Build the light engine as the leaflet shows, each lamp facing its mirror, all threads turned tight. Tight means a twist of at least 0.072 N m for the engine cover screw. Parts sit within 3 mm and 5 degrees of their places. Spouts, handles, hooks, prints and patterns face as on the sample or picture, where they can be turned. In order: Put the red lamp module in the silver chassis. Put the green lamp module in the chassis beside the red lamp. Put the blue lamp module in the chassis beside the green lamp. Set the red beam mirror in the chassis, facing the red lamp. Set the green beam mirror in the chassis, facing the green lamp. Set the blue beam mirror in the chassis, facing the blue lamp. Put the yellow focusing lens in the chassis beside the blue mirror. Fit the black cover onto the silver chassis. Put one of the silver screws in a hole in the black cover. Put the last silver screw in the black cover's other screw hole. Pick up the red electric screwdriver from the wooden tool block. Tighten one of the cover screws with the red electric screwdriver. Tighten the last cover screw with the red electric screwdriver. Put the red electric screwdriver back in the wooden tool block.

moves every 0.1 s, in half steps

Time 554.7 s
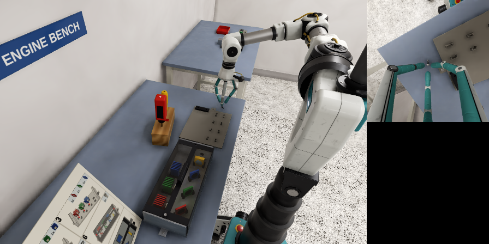C541 R555677492500600500403500475019t500484700i514508700m487508700e641581498

R501502498
hold
hold
R501500496
R501504496
R502508494
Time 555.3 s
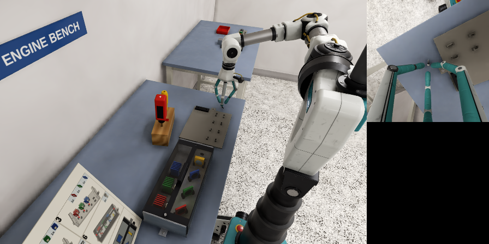C541 R555678492500600500403500475019t500484700i514508700m487508700e640581498

R502512494
R502512494
R501512496499500502500
R499510496
R501512496
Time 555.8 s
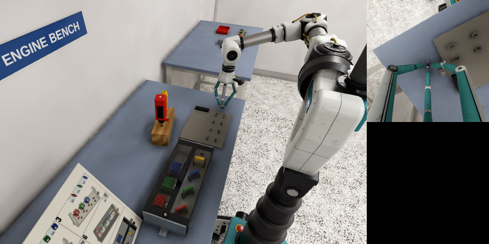C541 R555681492500600500403500475019t500484700i514508700m487508700e640581498

R501512496
R501512496
R501512498
R501512498
R501498498m499501500
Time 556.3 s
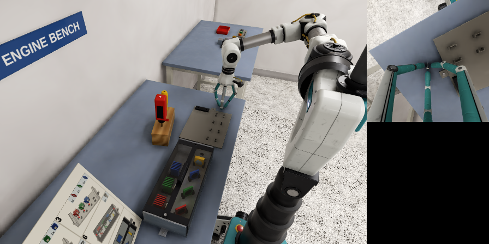C541 R555683492499600500403499475019t500484700i514508700m487507700e639581498

hold
hold
hold
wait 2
Rt500503500i497498500m502498500
Rt500505500i495497500m504497500
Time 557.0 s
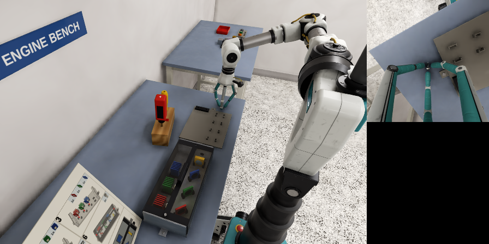C541 R555683492499600500403499475019t500484700i514508700m486508700e640581498

Rt500506500m504497500
Rt500505500i495497500m505498500
Rt500505500i495497500m505498500
Rt500505500i495497500m505498500
Rt500506500i499500500m501500500
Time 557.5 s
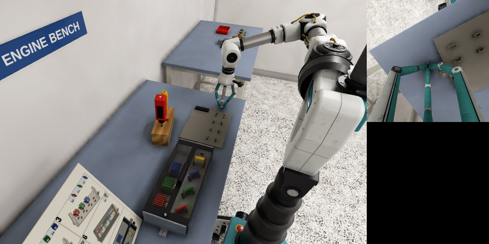C541 R555683492499600500403499475004t500492700i507504700m492505700e640581498

Rt500504498i495497497m505497497
Rt500506496i490494495m510494495
Rt500505497
Ri491495497
Ri492496497m509495497
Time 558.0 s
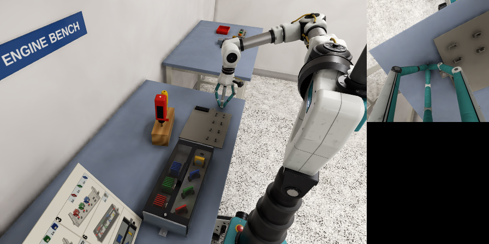C541 R555683492499600500403499475002t500493699i506503699m493504699e640581498

hold
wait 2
R501500496
hold
R501498496
hold
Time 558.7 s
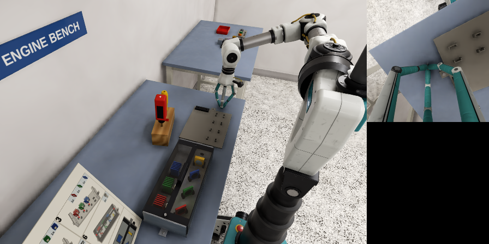C541 R555683492499600500403499475002t500493699i506503699m493504699e640581498

hold
Ri491497497
R501500498
hold
hold
R501488498
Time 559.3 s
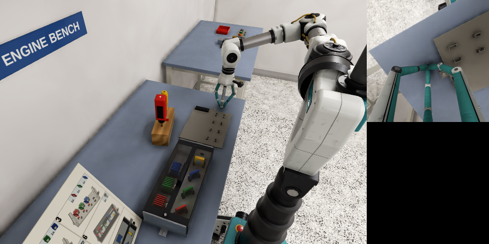C541 R555683492499600500403499475002t500493699i506503699m493504699e639581498

R501478496
R497466489500496500500
R492460477498492499500
R484460460497480497500
R477464448495468496500
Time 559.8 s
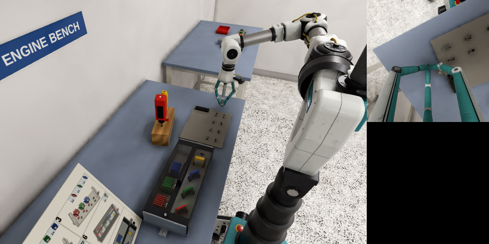C541 R554677489500600499404499470002t500493699i506503699m493504699e639581498

R473470439493454496500
R472476436488444497500
R470478434486434498500
R469480431484428500500
R468480429481424501500
